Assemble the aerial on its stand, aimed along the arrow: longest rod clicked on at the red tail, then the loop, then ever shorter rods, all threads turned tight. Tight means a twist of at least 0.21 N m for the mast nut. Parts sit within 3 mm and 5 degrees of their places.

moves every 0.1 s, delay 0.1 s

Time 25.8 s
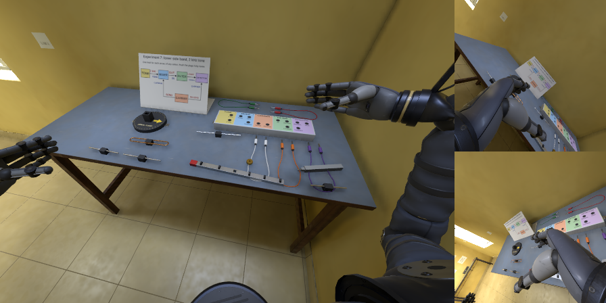C545 R551544340402518511514517597096t515488623i521606624m504606625r487607622l472604602e606606281 L401563312579511561561496421096t515512623i521394624m504394625r487393622l472396602e401621218 E488545

hold
R500498500 L500498500
R500494500e500494500 L500494500e500494500
R500489500e499489499 L500489500e501489500
R500484500e499484499 L500484500e501484499
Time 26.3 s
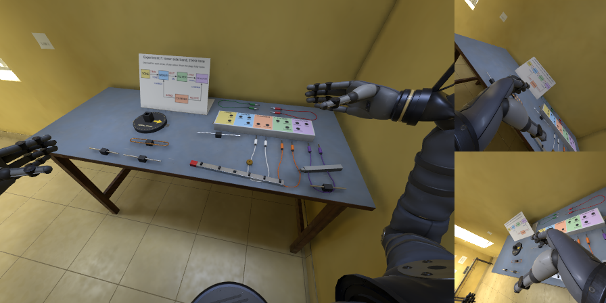C545 R551543340402518511514517597096t515488623i521606624m504606625r487607622l472604602e606606281 L401563312579511561561496421096t515512623i521394624m504394625r487393622l472396602e401621218 E488545

R500480499e500480500 L500480499e500480500
R500476500e502476502 L500476500e497478501
R500475500e503475503 L500474500e496478502
R500478500e501478501 L500477500e498479501
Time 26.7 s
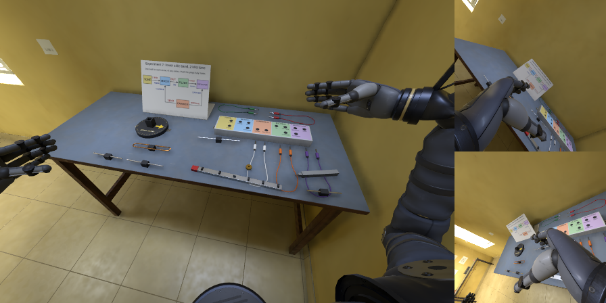C545 R551542340402518511514517597096t515488623i521606624m504606625r487607622l472604602e607604282 L401561312579511561561496421096t515512623i521394624m504394625r487393622l472396602e400620219 E488545

R500480500e500480500 L500480500e500480500
R500480500e500480500 L500481500e500480499
R500481500e499481500 L500482500e501481499
R500480500e499481500 L500481500e501481500
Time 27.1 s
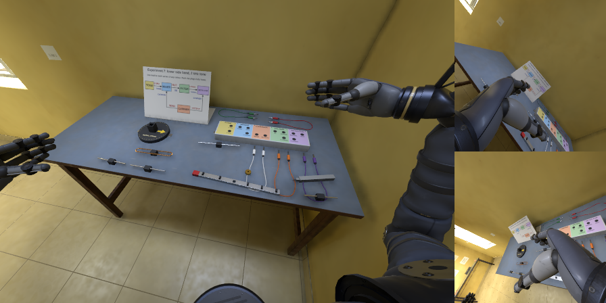C545 R551542341402518511514517597096t515488623i521606624m504606625r487607622l472604602e606604282 L401561312579511561561496421096t515512623i521394624m504394625r487393622l472396602e400620219 E488545

R500479500e500480500 L500479500e500480501
R500481499e500481499 L500480500e501480500
R500481499e499481499 L500481499e501480499
R500480500e500480500 L500480499e501480499
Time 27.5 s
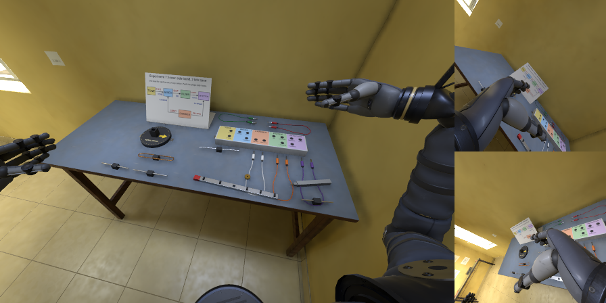C545 R551542340402518511514517597096t515488623i521606624m504606625r487607622l472604602e606605282 L401561312579511561561496421096t515512623i521394624m504394625r487393622l472396602e400621219 E488545

R500478500e501479501 L500479500e499479500
R500480500e500480500 L500480500e500480500
R500481500e500481500 L500480500e501480500
R500481500e499481499 L500481500e501481500
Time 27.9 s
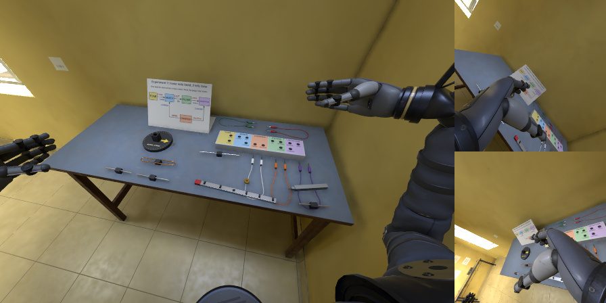C545 R551542340402518511514517597096t515488623i521606624m504606625r487607622l472604602e607605282 L401561312579511561561496421096t515512623i521394624m504394625r487393622l472396602e400621219 E488545

R500480500e500480500 L500480500e500480500
R500480500e500481500 L500480500e500480500
R500483500e498483498 L500483500e503482499
R500488500e497488496 L500489500e505485498
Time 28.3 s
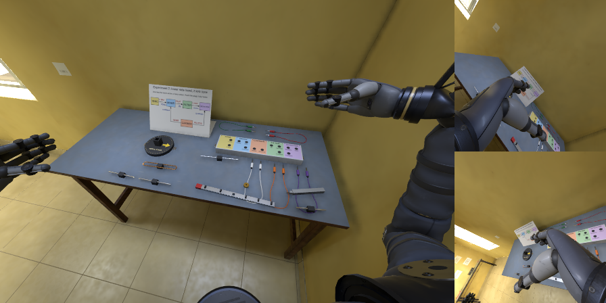C545 R551543340402518511514517597096t515488623i521606624m504606625r487607622l472604602e606605282 L401562312579511561561496421096t515512623i521394624m504394625r487393622l472396602e400620219 E488545

R500494500e498494497 L500494500e503492498
hold
hold
R500499500
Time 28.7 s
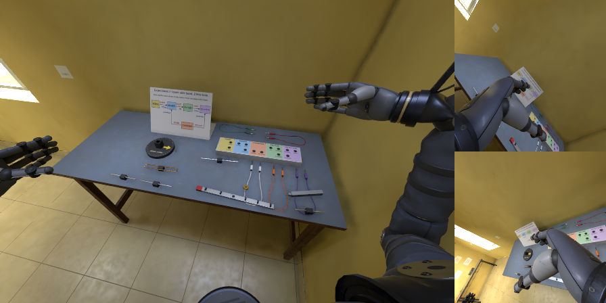C545 R551544341402518511514517597096t515488623i521606624m504606625r487607622l472604602e605606281 L401563312579511561561496421096t515512623i521394624m504394625r487393622l472396602e401621218 E488545

Ri499500500m500493500r500499500
Ri497500500m500467494r500480501l501492504
Ri495500500m501444473r501448487l503463506
Ri495500500m502448456r502436457l507439486
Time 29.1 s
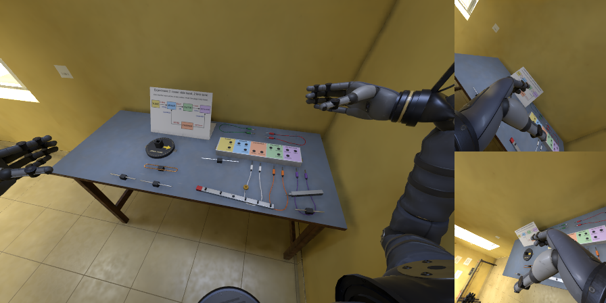C545 R551544340402518511514517597093t515488623i519606624m504586623r487596623l472600605e606606281 L401563312579511561561496421096t515512623i521394624m504394625r487393622l472396602e401621218 E488545

Rm501470459r502456447l507444457
Rm501491477r502484459l505471452
Rm501497493r501498485l501495470
Rm501499495r500500498l500501492
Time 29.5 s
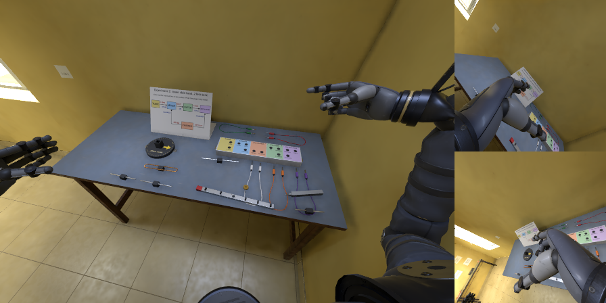C545 R551544340402518511514517597072t515488623i515605624m506544579r490540570l479538565e606606281 L401563312579511561561496421096t515512623i521394624m504394625r487393622l472396602e401621218 E488545

Rr500500498l500500498
Rr500500498
Rr500500498
Rr500500498l500501499
hold
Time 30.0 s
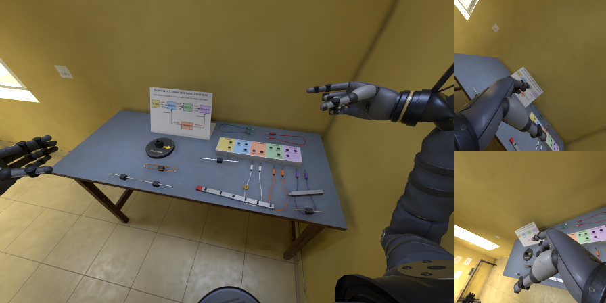C545 R551544340402518511514517597072t515488623i515605624m507543575r490540567l478539560e606606281 L401563312579511561561496421096t515512623i521394624m504394625r487393622l472396602e401621218 E488545

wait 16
R499500500500500501500
R498499501499499503500
R495498502498498507500e499502498
R493496504497498511500e499503496
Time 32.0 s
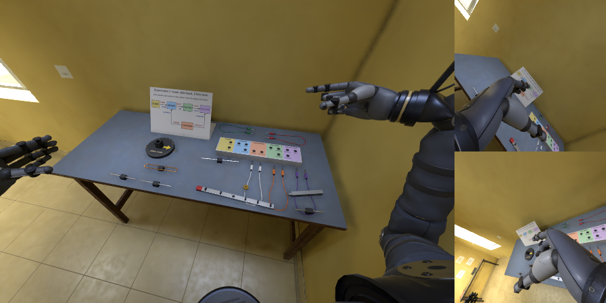C545 R550543341401513509511520597072t515488623i515605624m507543575r490540566l478539560e605606281 L401563312579511561561496421096t515512623i521394624m504394625r487393622l472396602e401620218 E488545

R492495505495497514500e498504495
R491495506493496517500e497505495
R491495508492496521500e497507493
R492494510490496525500e496508492
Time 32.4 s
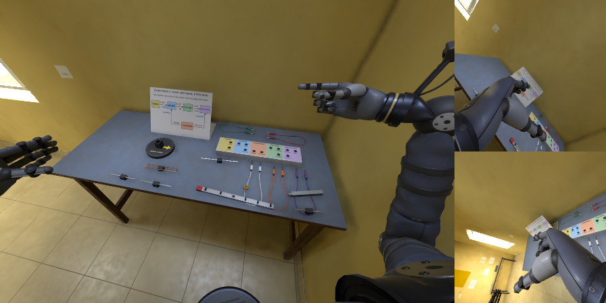C545 R547540343400492504502529596072t515488623i515605624m507543575r490540566l478539560e604608279 L401563312579511561561496421096t515512623i521394624m504394625r487393622l472396602e401620218 E488545

R494493512487495528500e495508492
R498495515485495531500e495509490
R502498519483496534500e495510488
R507502522481497537500e494510487
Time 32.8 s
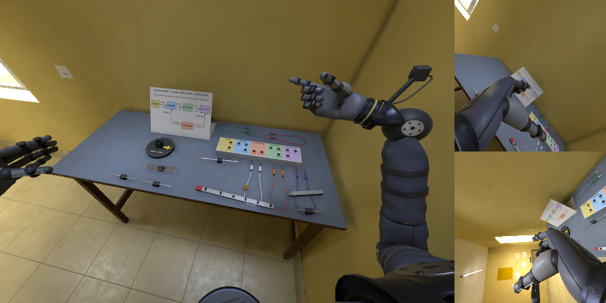C545 R546536350417445505474546585072t515488623i515605624m507543575r490540566l478539560e602612274 L401563312579511561561496421096t515512623i521394624m504394625r487393622l472396602e401621218 E488545

R513509526478498539500e494510485
R518517530476499540500e493510485
R523527533474500542500e493510484
R527539535473502543500e493510483
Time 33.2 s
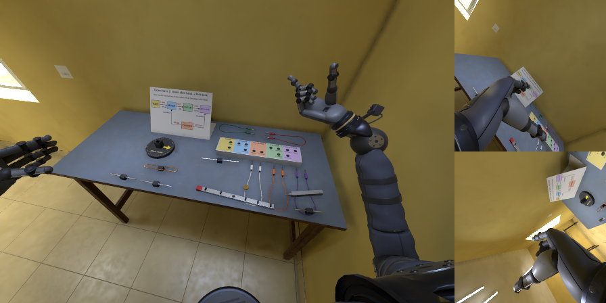C545 R555542365463413531442548566072t515488623i515605624m507543575r490540566l478539560e599617268 L401563312579511561561496421096t515512623i521394624m504394625r487393622l472396602e401621218 E488545

R530553534472504543500e494509482
R531566531471506544500e494508481
R531578525471509543500
R529589516471511541500
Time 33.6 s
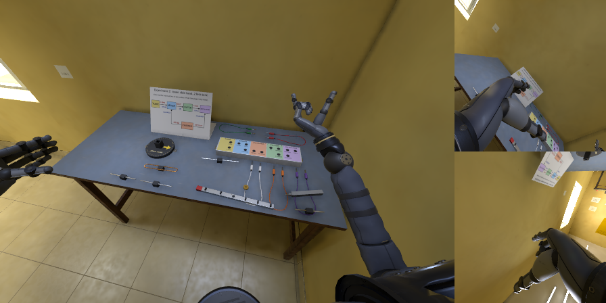C545 R569566379516426565422531555072t515488623i515605624m507543575r490540566l478539560e596620262 L401563312579511561561496421096t515512623i521394624m504394625r487393622l472396602e401621218 E488545

R526597506471514540500e496505481
R524597495472517538500e497503483
R526586487476520536500e494504487
R529567485482523535500e491505494
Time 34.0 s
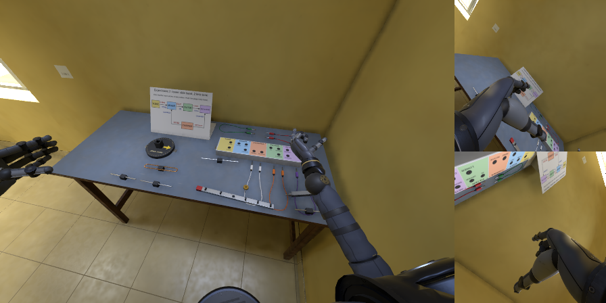C545 R582611380562482576424509564072t515488623i515605624m507543575r490540566l478539560e593623253 L401563312579511561561496421096t515512623i521394624m504394625r487393622l472396602e401621218 E488545

R528550485486524535500e488506500
R524540484488524533500e486506503
R517536482489523530500e486506504
R510533481489521527500e486506505
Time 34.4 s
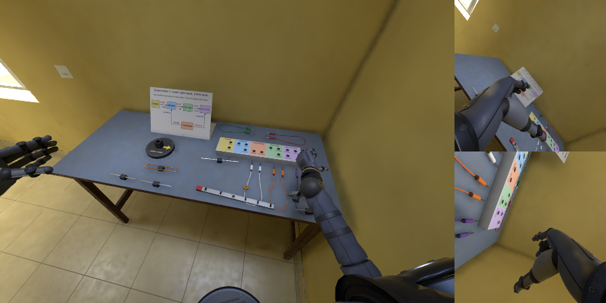C545 R594635372581535548452492587072t515488623i515605624m507543575r490540566l478539560e588626251 L401563312579511561561496421096t515512623i521394624m504394625r487393622l472396602e401621218 E488545

R504530481490519524500e487505505
R499526482491516520500e489504504
R496522484492513517500e490503503
R495518486493511514500e492503503
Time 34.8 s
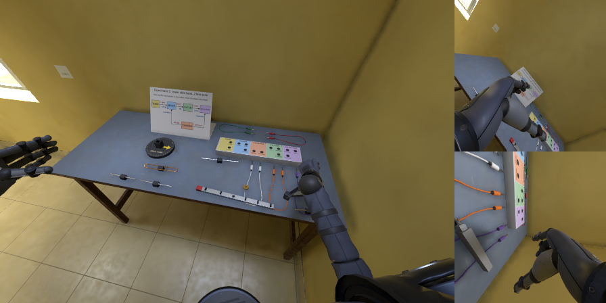C545 R595649363572567519480494598072t515488623i515605624m507543575r490540566l478539560e582628253 L401563312579511561561496421096t515512623i521394624m504394625r487393622l472396602e401621218 E488545

R495514488494509511500e494502502
R496509492496506508500
R497505495498503505500
R499502498499501502500
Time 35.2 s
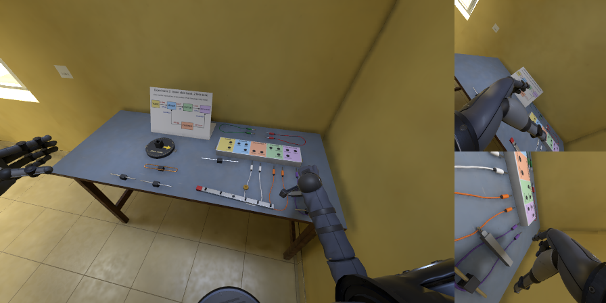C545 R593655358562578506492499600072t515488623i515605624m507543575r490540566l478539560e580629254 L401563312579511561561496421096t515512623i521394624m504394625r487393622l472396602e401621218 E488545

hold
hold
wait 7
R500502500t500502501i500494502
R500504500t500510502i500484502
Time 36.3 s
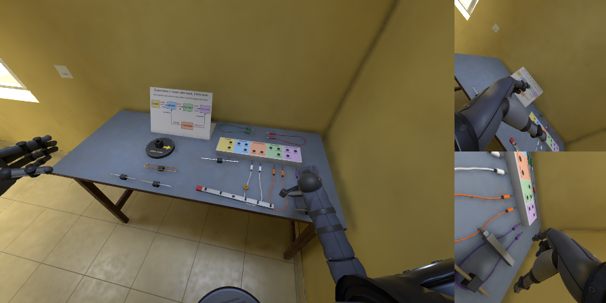C545 R593656357561579505492500600072t515488623i515605624m507543575r490540566l478539560e579629254 L401563312579511561561496421096t515512623i521394624m504394625r487393622l472396602e401621218 E488545

R500505499t500512501i500484501
R500506499t500513501i500488500
R500507500t500509500i500491499
R500508500i500488500
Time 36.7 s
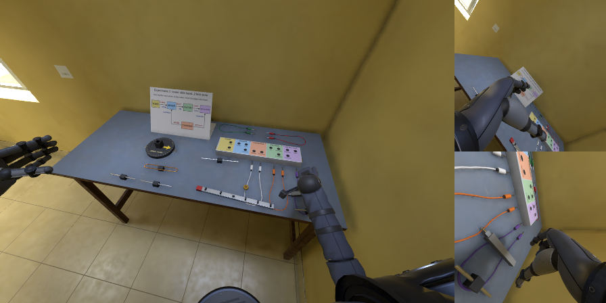C545 R593658357561579505492500600052t515499625i515589625m507543575r490540566l478539560e579629253 L401563312579511561561496421096t515512623i521394624m504394625r487393622l472396602e401621218 E488545

R500509500t500503498i500488500
R501509500t500508499i500490500
R501509500t500511500i500495500
R500509500t500511500i500497500
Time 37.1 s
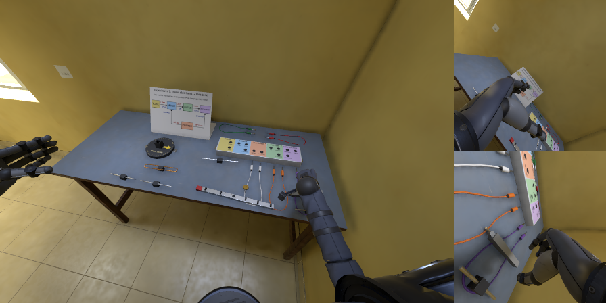C545 R593662357561579505492500600036t515508624i515575625m507543575r490540566l478539560e578629252 L401563312579511561561496421096t515512623i521394624m504394625r487393622l472396602e401621218 E488545

R500509500t500511500
R500509499t500510499i501487498m500500498r500500499l500500499
R500508500t500501500i500499500m500500499l501500500
R500507500t500506499i500494499
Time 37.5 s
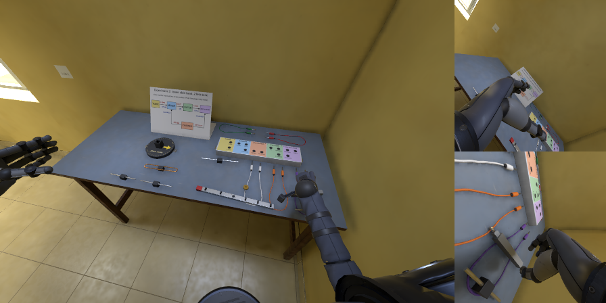C545 R593666357561579505492500600022t515520624i515571625m507543574r490540566l478539560e577629252 L401563312579511561561496421096t515512623i521394624m504394625r487393622l472396602e401621218 E488545

R500506500t500500501i499506501
R500506500t500501500
R500505500
R500505500
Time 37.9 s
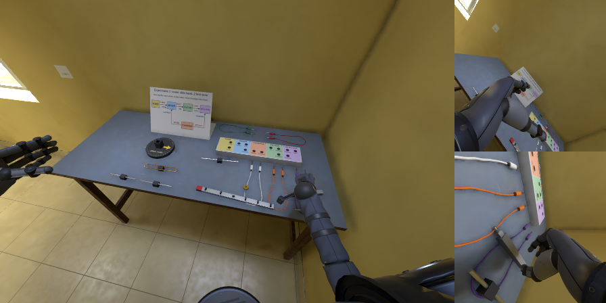C545 R593668357561579505492500600020t515522624i515570625m507543574r490540566l479539559e577630252 L401563312579511561561496421096t515512623i521394624m504394625r487393622l472396602e401621218 E488545

R500504500
R500503500
hold
R500501500
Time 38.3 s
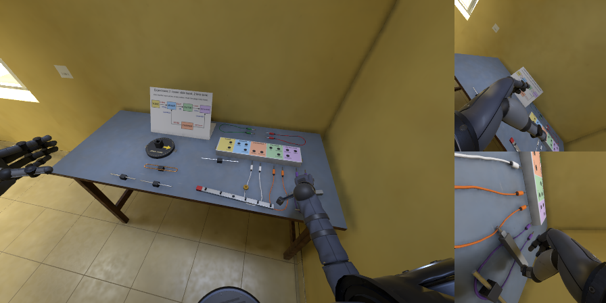C545 R593670357561579505492500600021t515521624i515572625m507543574r490540566l479539559e577630252 L401563312579511561561496421096t515512623i521394624m504394625r487393622l472396602e401621218 E488545

hold
hold
hold
R503506503
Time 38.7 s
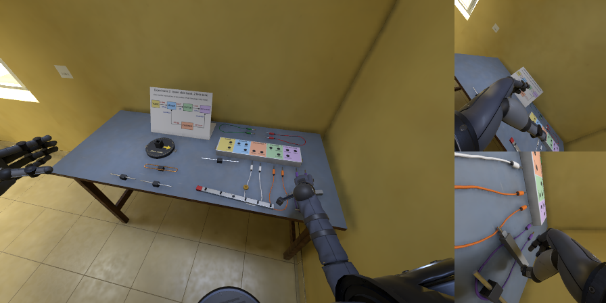C545 R593671357561579505492500600021t515521624i515572625m507543574r490540566l479539559e576630252 L401563312579511561561496421096t515512623i521394624m504394625r487393622l472396602e401621218 E488545

R506513506
R507517507
R506518506
R503518504
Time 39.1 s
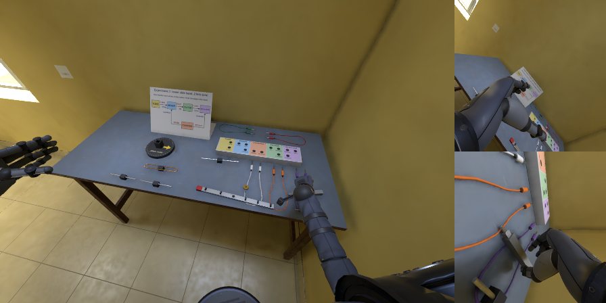C545 R595677360561579505492500600021t515521624i515572625m507543574r490540566l479539559e576630254 L401563312579511561561496421096t515512623i521394624m504394625r487393622l472396602e401621218 E488545

R500516501500500500500
R499509499
hold
R500500500
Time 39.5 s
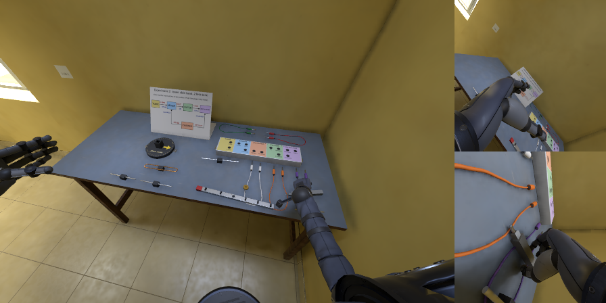C545 R596682360561579505492500600021t515521624i515572625m507543574r490540566l479539559e575630256 L401563312579511561561496421096t515512623i521394624m504394625r487393622l472396602e401621218 E488545

Rt500504500i500495500
Rt500505500
Ri500494500
Rt500504500i500494500
Rt500503500i500494500
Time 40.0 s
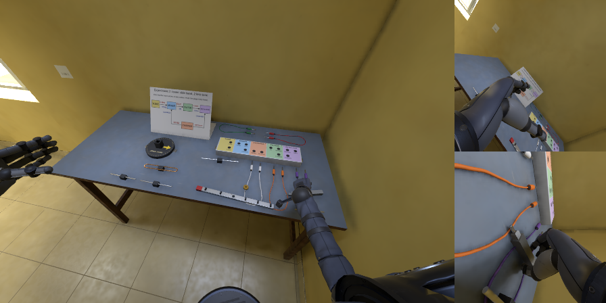C545 R595682360561579505492500600015t515526624i515567626m507543574r490540566l479539559e575630255 L401563312579511561561496421096t515512623i521394624m504394625r487393622l472396602e401621218 E488545

Rt500503500i501494500
Rt500504500i501494500
Ri501494500
Rt500503499i501495498
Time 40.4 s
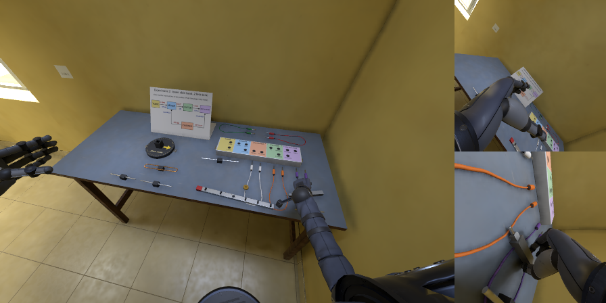C545 R596682360561579505492500600009t515529624i516561626m507543574r490540566l479539559e575630256 L401563312579511561561496421096t515512623i521394624m504394625r487393622l472396602e401621218 E488545

Rt501511496i502488495m500500498r500501498l500500498
Rt502520494i503481492m500500497r500500497
Rt502522493i503480492l500500497
Rm500500497r500500497
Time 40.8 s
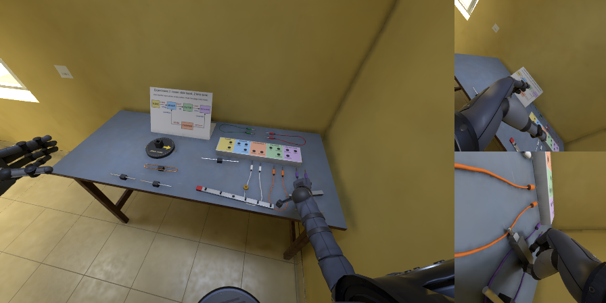C545 R596682360561579505492500600007t515529624i516559625m507543572r490540564l479539558e575630255 L401563312579511561561496421096t515512623i521394624m504394625r487393622l472396602e401621218 E488545

Rm500500497r500500497l501501498
Rm500500497l501501498
Rm500500497r500500497l501501498
hold
R500498500m500500497r500501497l500500498
R498486499500500501500
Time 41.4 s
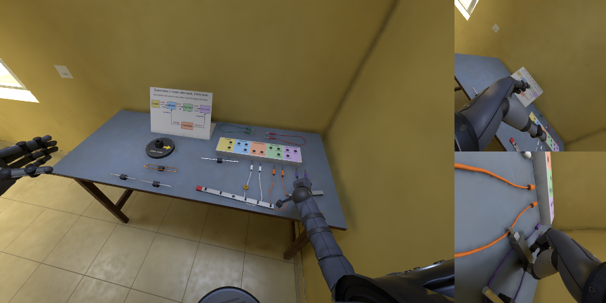C545 R596682360561579505492500600006t515530624i516559625m507544567r490540560l479540554e575630256 L401563312579511561561496421096t515512623i521394624m504394625r487393622l472396602e401621218 E488545

R494473498500500503500m500500497r500501498l500500498
R482465496501500508500
R469464494501500512500
R463464494501502513500m500501499r499501499l500501499
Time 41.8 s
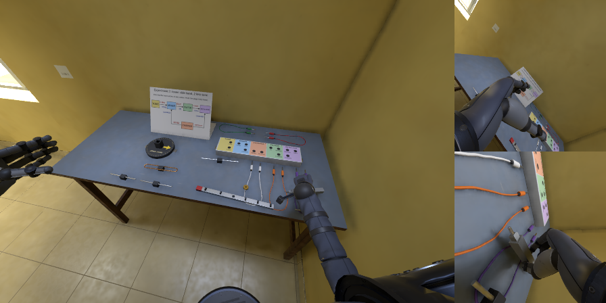C545 R591672359556583505492499600006t515530624i516559625m507544564r490541557l479540552e576630253 L401563312579511561561496421096t515512623i521394624m504394625r487393622l472396602e401621218 E488545

R463463495501503514500e488503502
R465464496501504514500e496501506
R468467496501504513500r500502499e501499508
R474474495501503511500e496500507
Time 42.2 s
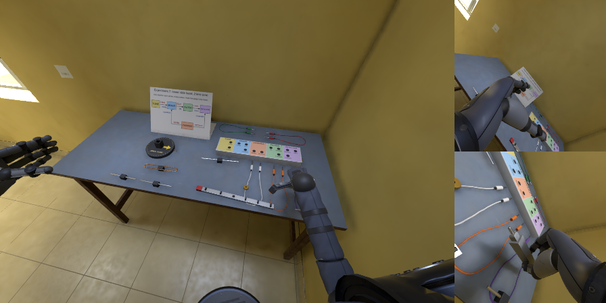C545 R573655357536593505497495600007t515530624i516559625m507545563r490542556l478541551e573630255 L401563312579511561561496421096t515512623i521394624m504394625r487393622l472396602e401620218 E488545

R481481496500503508500
R489490498500502504500
hold
hold
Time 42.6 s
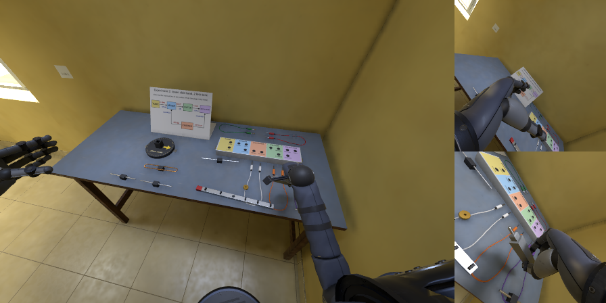C545 R565648355527596505501495600007t515530624i516559625m507545563r490543556l478541551e570631256 L401563312579511561561496421096t515512623i521394624m504394625r487393622l472396602e401620218 E488545

hold
hold
hold
B500500503
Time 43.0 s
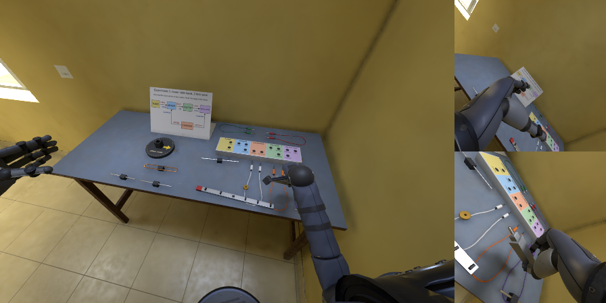C545 R565648355527596505501495600007t515530624i516559625m507545563r490543556l478541551e570631256 L401563312579511561561496421096t515512623i521394624m504394625r487393622l472396602e401620218 E488545

B500500511
B500500522
R499499500 L499500499 B500500534
B500500545
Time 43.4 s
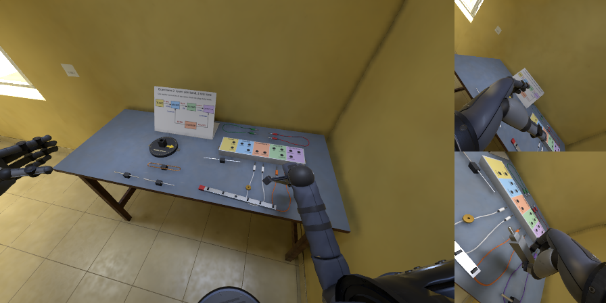C545 R565648355527596505501495600007t515530624i516559625m507545563r490543556l478541551e570631256 L401563312579511561561496421096t515512623i521394624m504394625r487393622l472396602e401620218 E488545

R498499500 L498500498 B500500554
B500500561
B500500567
B500500572
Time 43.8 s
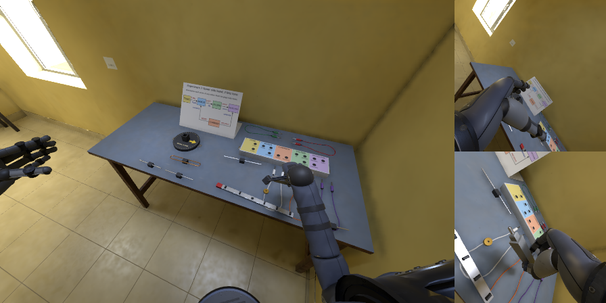C545 R565648355527596505501495600007t515530624i516559625m507545563r490543556l478541551e569631258 L401563311579511561561496421096t515512623i521394624m504394625r487393622l472396602e401620215 E488545

L500500499 B500500575
R499499500 B500500576
B500500575
B500500572
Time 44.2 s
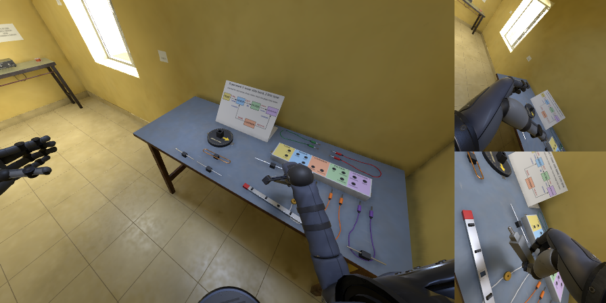C545 R565648355527596505501495600007t515530624i516559625m507545563r490543556l478541551e570631256 L401563311579511561561496421096t515512623i521394624m504394625r487393622l472396602e401620218 E488545

B500500568
B500500562
R501500500 B500500554
B500500545
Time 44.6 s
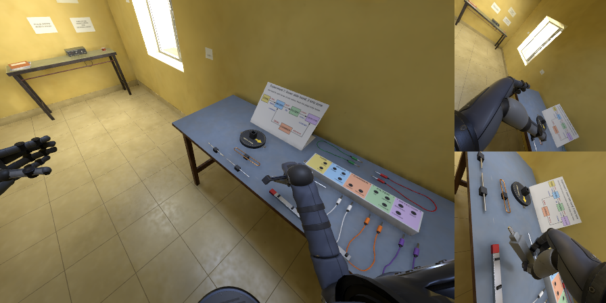C545 R565648355527596505501495600007t515530624i516559625m507545563r490543556l478541551e570631257 L401563311579511561561496421096t515512623i521394624m504394625r487393622l472396602e401620218 E488545

R501500499 L501500501 B500500535
B500500524
R502500500 B500500512
R502500500 L502499501 B503500503
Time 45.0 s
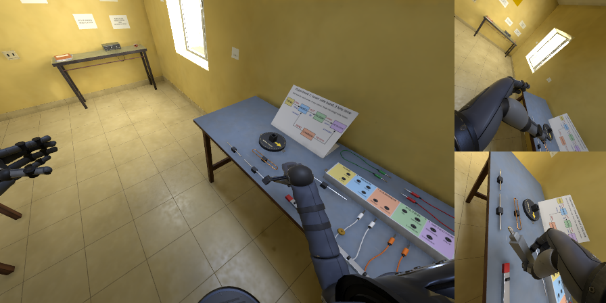C545 R565648355527596505501495600007t515530624i516559625m507545563r490543556l478541551e570631256 L401563312579511561561496421096t515512623i521394624m504394625r487393622l472396602e401621218 E488545

B510500499
B521500499
B532500500
B542500500
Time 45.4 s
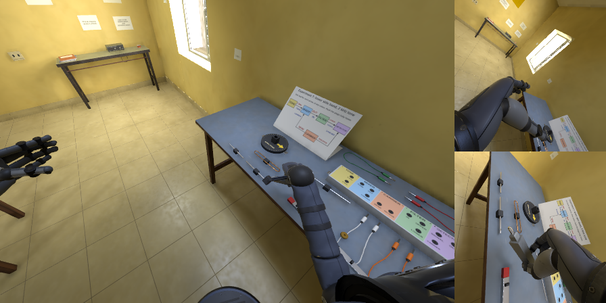C545 R565648356527596505501494600007t515530624i516559625m507545563r490543556l478541551e569631258 L401562312579511561562496421096t515512623i521394624m504394625r487393622l472396602e401621220 E488545

B550500500
B556500500
B561500500
B564500500
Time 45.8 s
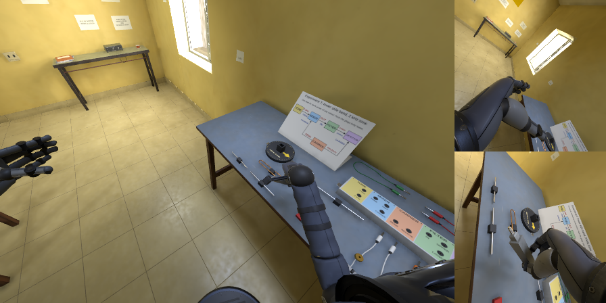C545 R565648355527596505501495600007t515530624i516559625m507545563r490543556l478541551e569631260 L401563312579511561561496421096t515512623i521394624m504394625r487393622l472396602e400620222 E488545

B565500500
B563500500
B560500500
B556500500
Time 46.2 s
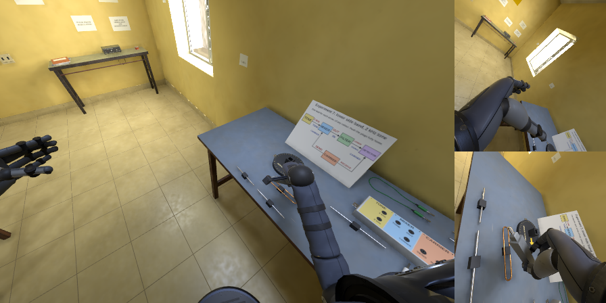C545 R565648355527596505501495600007t515530624i516559625m507545563r490543556l478541551e570631256 L401563312579511561561496421096t515512623i521394624m504394625r487393622l472396602e401620218 E488545

B549500500
B541500500
B531500501
B521500501
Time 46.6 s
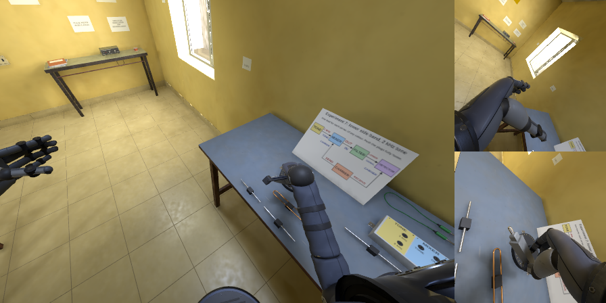C545 R565648355527596504501495600007t515530624i516559625m507545563r490543556l478541551e570631257 L401563312579511561561496421096t515512623i521394624m504394625r487393622l472396602e401620218 E488545

B510500500
B502500495
B499500485
B500500472
